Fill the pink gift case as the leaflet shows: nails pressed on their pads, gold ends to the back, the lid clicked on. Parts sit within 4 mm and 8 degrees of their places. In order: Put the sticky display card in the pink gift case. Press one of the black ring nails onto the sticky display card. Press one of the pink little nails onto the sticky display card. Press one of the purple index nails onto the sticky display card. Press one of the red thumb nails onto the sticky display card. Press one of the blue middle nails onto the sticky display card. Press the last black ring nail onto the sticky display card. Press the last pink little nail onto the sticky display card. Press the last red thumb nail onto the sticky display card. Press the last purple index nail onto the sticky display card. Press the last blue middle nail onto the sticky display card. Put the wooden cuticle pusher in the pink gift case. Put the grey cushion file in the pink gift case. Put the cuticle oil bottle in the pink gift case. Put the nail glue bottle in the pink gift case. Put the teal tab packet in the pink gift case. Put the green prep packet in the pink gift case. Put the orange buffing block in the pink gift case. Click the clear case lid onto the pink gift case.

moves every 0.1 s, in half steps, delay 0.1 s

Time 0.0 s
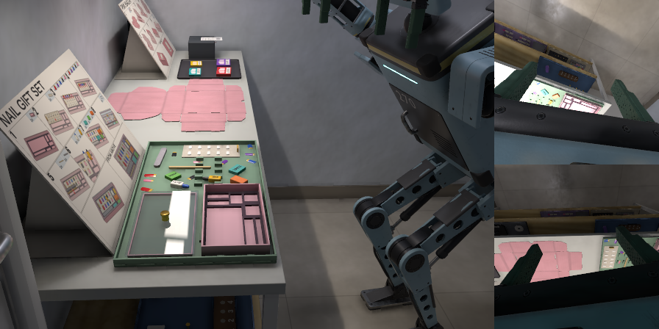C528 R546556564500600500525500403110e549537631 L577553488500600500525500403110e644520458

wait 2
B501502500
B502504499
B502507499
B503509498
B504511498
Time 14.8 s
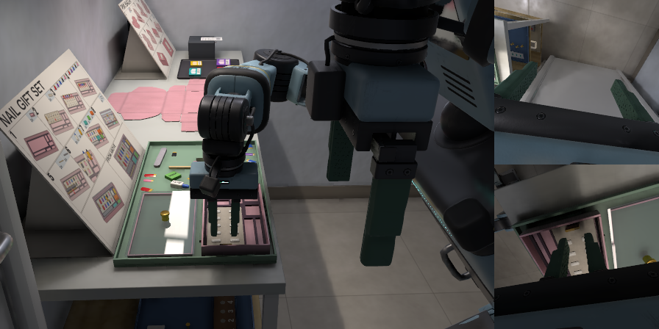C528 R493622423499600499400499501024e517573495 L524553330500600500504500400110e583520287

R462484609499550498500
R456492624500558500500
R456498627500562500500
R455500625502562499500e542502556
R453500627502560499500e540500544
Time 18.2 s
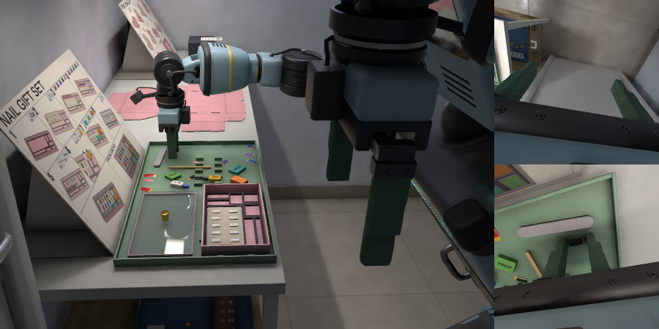C528 R459631516500600500499500600029e535580522 L524553331500600500504500400110e583520287

hold
R500502500500500500497
hold
R500502500500500500497
hold
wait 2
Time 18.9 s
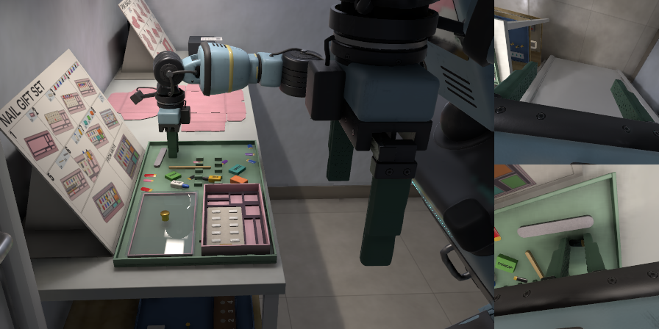C528 R459631516500600500499500600022e535580522 L524553331500600500504500400110e583520287

R500502500500500500508
hold
hold
hold
hold
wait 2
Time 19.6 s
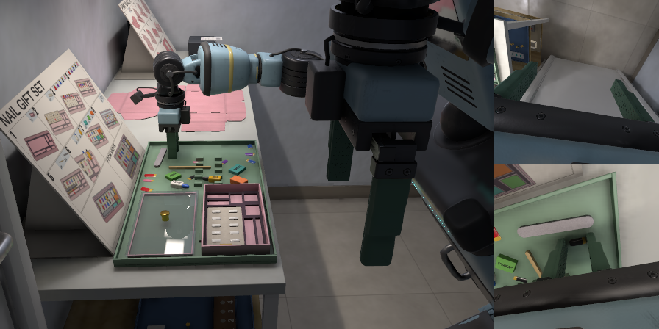C528 R459631516500600500499500600029e535580522 L524553331500600500504500400110e583520287

hold
R500502500500500500497
hold
R500502500500500500497
hold
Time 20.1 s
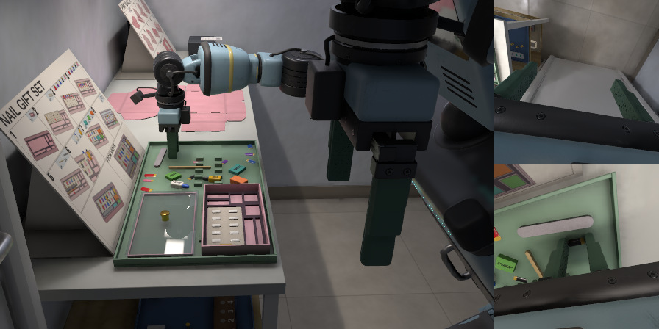C528 R459631516500600500499500600024e535580522 L524553331500600500504500400110e583520287

R500502500500500500497
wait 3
R507476484500490500500
R516450463500476500500
R527432433500458500500
R537432405499440498500
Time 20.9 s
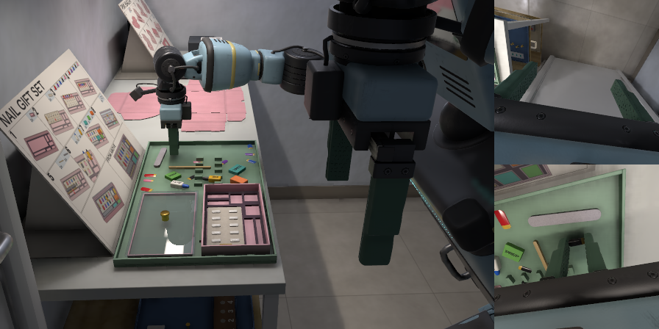C528 R460626512500600500490500599023e536578523 L524553331500600500504500400110e583520287

R546456387499430498500
R551484378500424500500e500490497
R551498375500422500500e492490491
R550500373499420498500e482492482
R551504372499420498500e472498474
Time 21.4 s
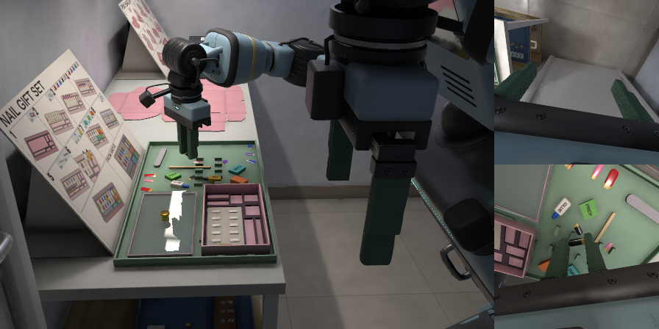C528 R473616481499600500431499572023e537574523 L524553331500600500504500400110e583520287

R550510373499422498500e466500466
R548516380499426498500e463500460
R543524393497434500500e462500456
R532532423497452500500e473508468
R519534452499470498500e481512477
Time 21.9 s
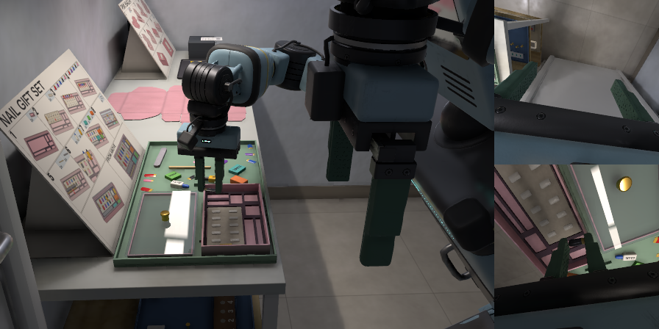C528 R486619449499600500400499509023e528573513 L524553331500600500504500400110e583520287

R509532479500486500500e491518492
R502530493e497514500
R500524500
R500512500
R500506500
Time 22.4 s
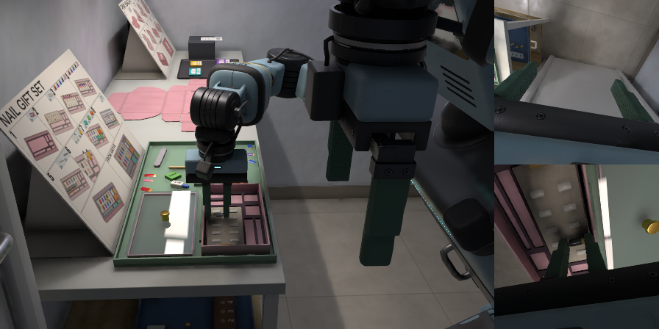C528 R489627442500600500400500495023e525576510 L524553331500600500504500400110e583520287

hold
hold
hold
R498502501
R497504500
hold
